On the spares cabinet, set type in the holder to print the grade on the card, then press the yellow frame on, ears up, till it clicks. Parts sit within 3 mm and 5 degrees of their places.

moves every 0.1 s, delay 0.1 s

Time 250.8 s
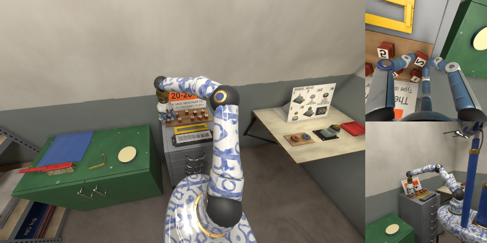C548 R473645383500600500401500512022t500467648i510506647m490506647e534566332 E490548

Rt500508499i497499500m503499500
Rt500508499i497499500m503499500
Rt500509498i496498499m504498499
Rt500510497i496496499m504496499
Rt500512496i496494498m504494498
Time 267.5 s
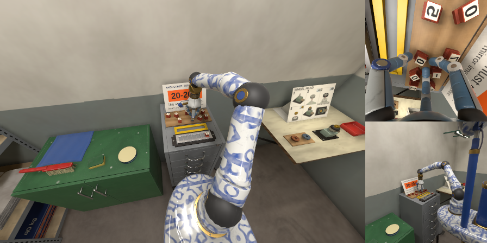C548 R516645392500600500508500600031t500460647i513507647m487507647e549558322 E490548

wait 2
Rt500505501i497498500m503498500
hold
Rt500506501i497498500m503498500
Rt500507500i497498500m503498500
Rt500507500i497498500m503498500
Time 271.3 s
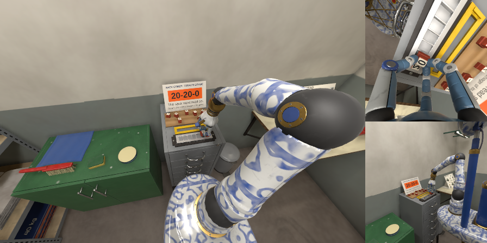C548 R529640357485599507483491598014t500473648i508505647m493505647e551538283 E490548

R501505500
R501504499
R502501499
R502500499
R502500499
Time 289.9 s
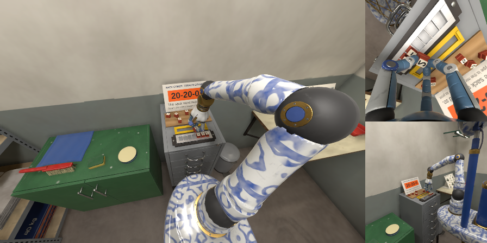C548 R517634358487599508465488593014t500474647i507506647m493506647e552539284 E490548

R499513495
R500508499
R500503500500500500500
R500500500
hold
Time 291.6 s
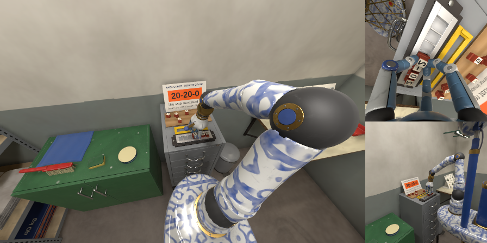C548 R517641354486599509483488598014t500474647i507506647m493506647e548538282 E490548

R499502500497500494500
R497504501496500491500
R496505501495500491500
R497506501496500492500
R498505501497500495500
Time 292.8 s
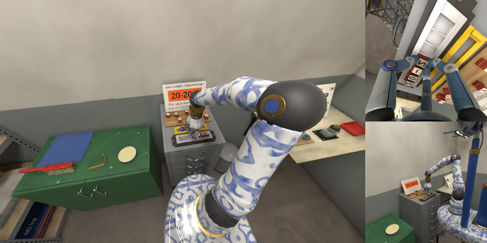C548 R516644355501600502482499598015t500474647i508507647m493507647e547540291 E490548

Rt500496499i504501501m496501500
Rt500493500m496501500
Rt500492500
Rt500492500i501500499m498500500
Rt500496500m499499500
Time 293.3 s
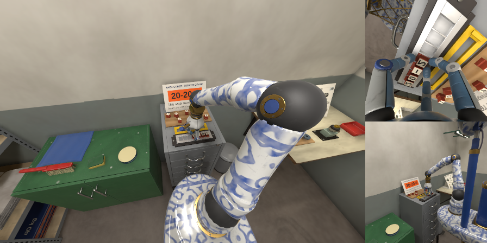C548 R516644355501600502482498598027t500464646i512508648m488509646e547540291 E490548

Ri501500499
hold
hold
hold
R500494500
R500487502500499500500
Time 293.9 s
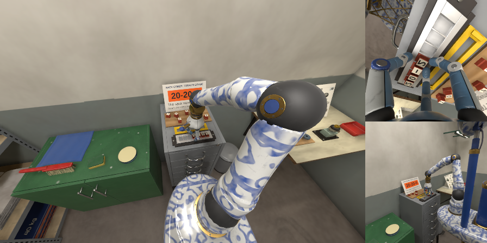C548 R516644355501600502482499598031t500460646i513508646m487508646e547540291 E490548

R503483513500492500500
R507484527499485500500
R511491541499477500500e527521535
R513498549500472500500e529529544
R513502551500471500500
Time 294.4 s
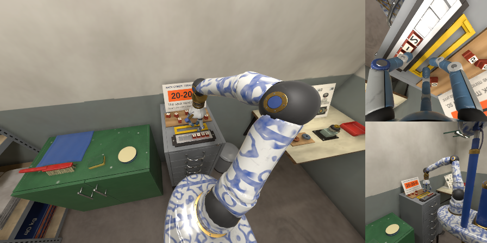C548 R519637368500600500457500590031t500460646i513508646m487508646e553544298 E490548

R512504548500473500500
R510504541501477500500
R508502533501481500500
R506501522501487499500
R504501514501492499500
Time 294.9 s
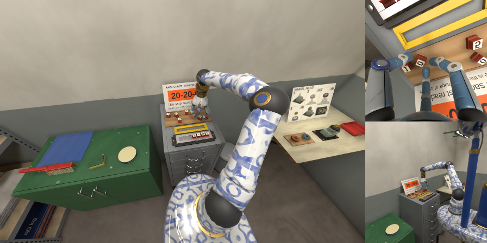C548 R525639389499600499424500564031t500460646i513508646m487508646e560559317 E490548

hold
hold
R500500500
hold
hold
hold
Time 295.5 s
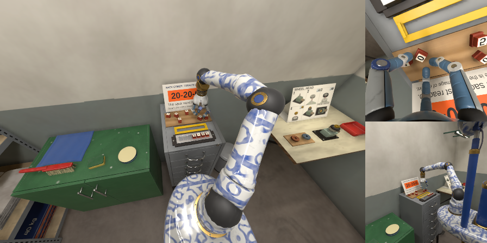C548 R526639392500600500421500561031t500460646i513508646m487508646e560561320 E490548

hold
R500505501
R501511503500499500500
R501513502
R500512500
R500507500
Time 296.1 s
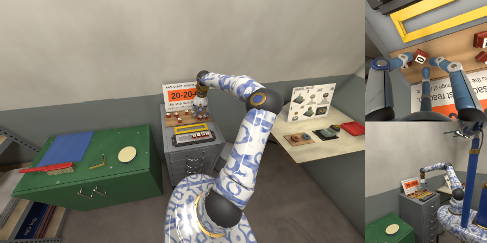C548 R526643393500600500420500560031t500460646i513508646m487508646e561563321 E490548

hold
R500500500
hold
Rt500506500i497498500m503498500
Rt500504501
Rt500504501i497498500m503498500
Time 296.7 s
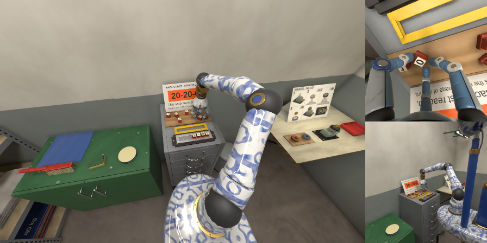C548 R526645393500600500420500560027t500464646i512508647m488507647e561563322 E490548

Rt500505501i497498500m503498500
Rt500506500i497498500m503498500
Rt500507500i497498500m503498500
Rt500507500
Rt500507500m503498500
Rt500508499i498497500m504497499
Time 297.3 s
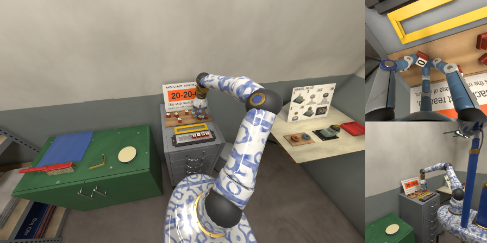C548 R526645393500600500420500560016t500471648i508506647m492505647e561563322 E490548

Rt500511497i498495499m505496498
Rt500512496i497494497m504494497
Ri497493497m503494497
Rt500512496i498492497m501493498
R500499500
R500492500
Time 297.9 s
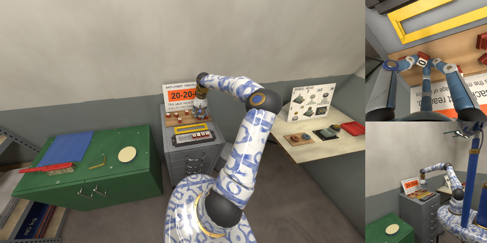C548 R526645393500600500420500560014t500473648i508506648m493506648e561563322 E490548

R499483498501501501500e502495494
R495476486501508502500e502485484
R490473472501515503500e499474471
R483481456501523505500e496466458
R479493446501529507500e491464449
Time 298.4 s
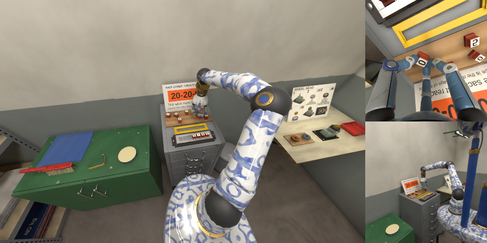C548 R523636387498600502427497569014t500473648i508505648m492506648e561557314 E490548

R477498442500532508500e484464444
R478500444499530508500e476468444
R481504452499526507500e473475452
R486508463498520506500
R493512479498512504500
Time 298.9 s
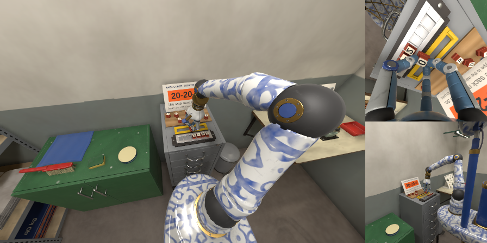C548 R512634359488599508472489595014t500473648i508505648m492506648e550539287 E490548

R498513492
R500508499
hold
R500500500
hold
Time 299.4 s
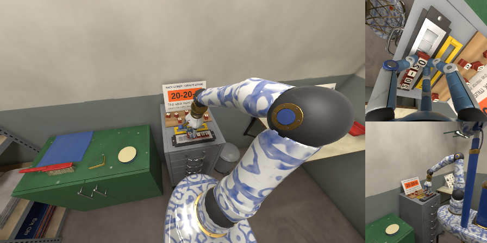C548 R510639354485599508483489598014t500473648i508505648m492506648e548538283 E490548

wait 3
R501501500
R501503500500501499500
R501505499500502498500
R501505499
R501505500
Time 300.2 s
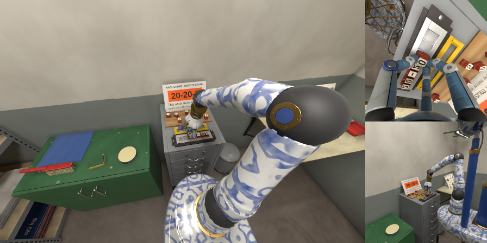C548 R510640354487599508484490598014t500473648i508505648m492506648e547538284 E490548

R501503499
R502501499
R502500498
R502501499
R500502500498500495500
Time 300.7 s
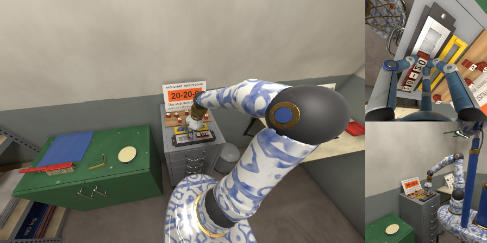C548 R511641353487599508484490598014t500473648i508505648m492506648e547538284 E490548

R497503501495500491500
R496504501495500491500
R497505502496500492500
R498504501497500494500
R498505501
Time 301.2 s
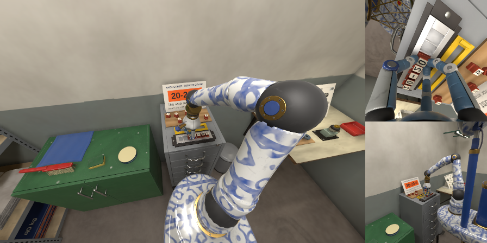C548 R510643354499600502483498599014t500474648i508505648m493506648e546539291 E490548

R499504500
hold
hold
hold
Rt500496499i503502500m497502500
hold
